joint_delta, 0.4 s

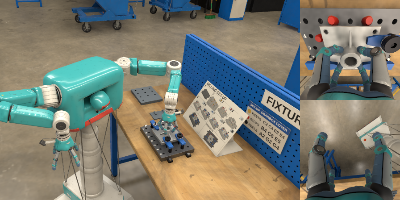R joints 123 101 -124 139 -79 73 133, 289 -360 166, -1 0 -100, -17 98 0, 126, tips 0 -73 123, 72 0 123, 0 72 123, -72 0 123. L joints 78 58 -77 105 -91 81 82, 454 227 90, 0 0 -100, 94 33 0, 48, tips 0 31 123, 30 0 123, 0 -31 123, -32 0 123. Torso joints 449. Base. Camera 1128 -865 1079, -51 68 -53, 77 63 6

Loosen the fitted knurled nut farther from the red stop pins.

Rt500500500i500500500m500500500r500500500 L511503507500513512478511t500505500i506500500m500495500r495500500 B500500500
